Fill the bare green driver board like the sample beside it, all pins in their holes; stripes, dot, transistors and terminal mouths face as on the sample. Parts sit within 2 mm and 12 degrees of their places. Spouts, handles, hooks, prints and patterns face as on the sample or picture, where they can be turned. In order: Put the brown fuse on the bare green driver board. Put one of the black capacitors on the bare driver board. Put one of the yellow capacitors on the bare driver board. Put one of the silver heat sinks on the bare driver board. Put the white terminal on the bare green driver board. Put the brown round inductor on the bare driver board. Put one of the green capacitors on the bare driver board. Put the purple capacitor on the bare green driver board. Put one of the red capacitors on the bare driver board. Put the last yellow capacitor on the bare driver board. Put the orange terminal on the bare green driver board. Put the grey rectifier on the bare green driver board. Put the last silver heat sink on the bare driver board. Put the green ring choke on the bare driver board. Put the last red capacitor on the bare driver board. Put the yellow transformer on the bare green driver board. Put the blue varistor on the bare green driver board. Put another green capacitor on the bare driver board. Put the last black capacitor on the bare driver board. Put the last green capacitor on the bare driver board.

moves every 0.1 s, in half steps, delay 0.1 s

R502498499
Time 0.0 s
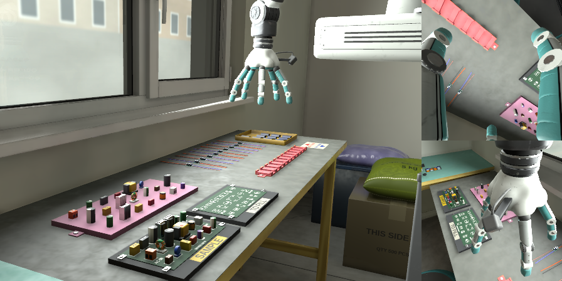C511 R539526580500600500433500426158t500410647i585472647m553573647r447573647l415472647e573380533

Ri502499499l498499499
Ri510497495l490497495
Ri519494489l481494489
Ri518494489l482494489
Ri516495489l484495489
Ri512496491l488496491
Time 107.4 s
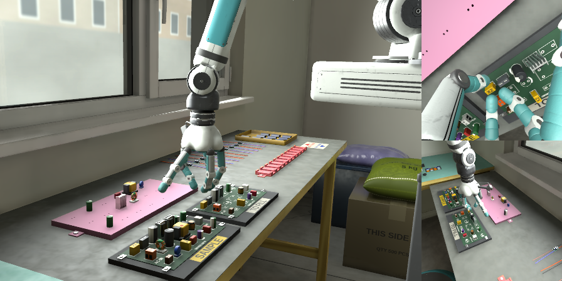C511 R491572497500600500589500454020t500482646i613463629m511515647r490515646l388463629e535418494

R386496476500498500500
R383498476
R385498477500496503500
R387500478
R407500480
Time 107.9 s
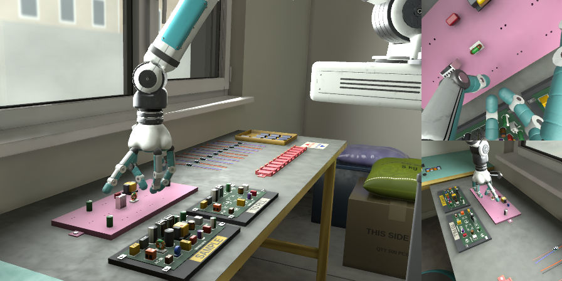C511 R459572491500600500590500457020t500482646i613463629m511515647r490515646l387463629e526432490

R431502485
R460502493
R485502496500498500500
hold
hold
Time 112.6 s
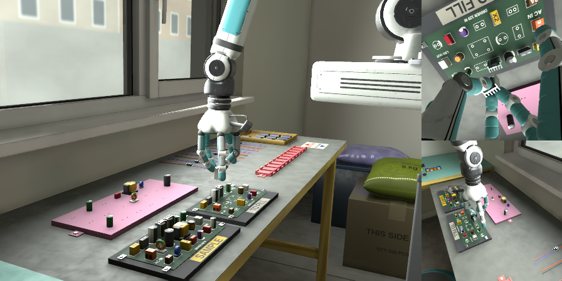C511 R508567518500600500405500532010t500486646i589471645m507510646r493510646l411471645e544410508

R514534505502516499500m496491495r504491495
R506536501500506500500
R503530500
R501518502
hold
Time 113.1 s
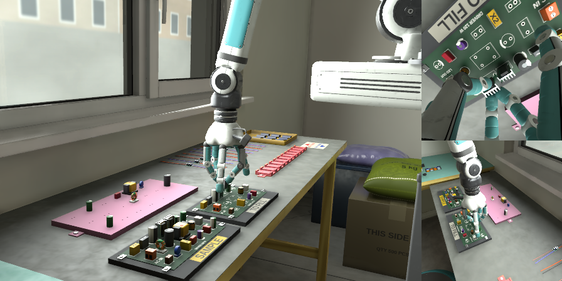C511 R510575519500600500410500543010t500486646i589471645m508510646r493510646l411471645e539416510

R503500500
hold
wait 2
R504498502
R505500504m497490495r503490495
hold
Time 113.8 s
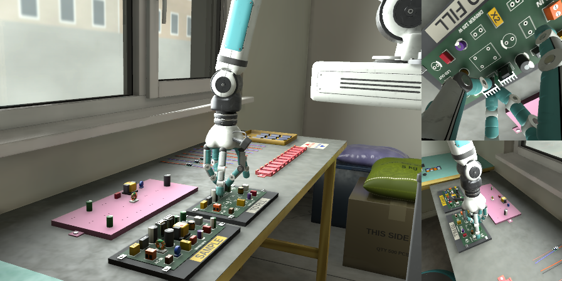C511 R510576520500600500410500543010t500486646i589471645m508510646r492510646l411471645e539416510

R501504502
R500508500
R503508500
R503498500
hold
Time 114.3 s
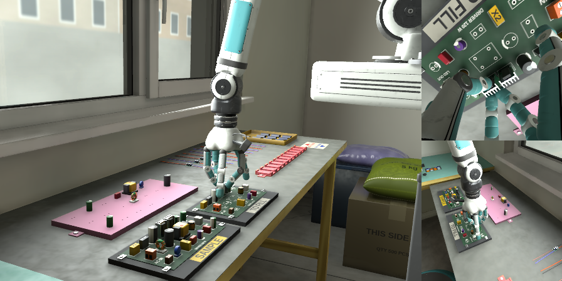C511 R510577520500600500410500543010t500486646i589471645m508510646r492510646l411471645e538417511

hold
hold
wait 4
R500498503
R500498500
R500498497
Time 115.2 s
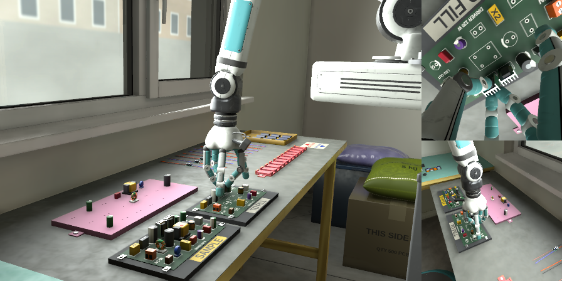C511 R509577520500600500410500543010t500486646i589471645m508510646r492510646l411471645e539417511

R504498495
R506498495
hold
R507498500
R507500502
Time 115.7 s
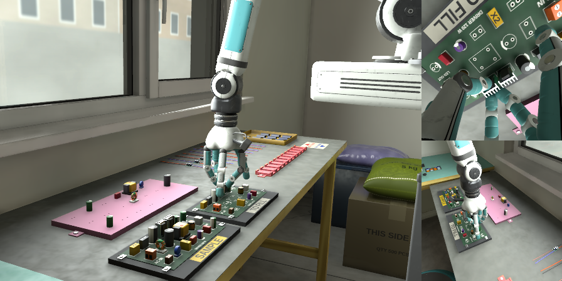C511 R510577519500600500410500543010t500486646i589471645m508510646r492510646l411471645e539416510

R506500505
R502498506
R501498504
R500498500
R500500497
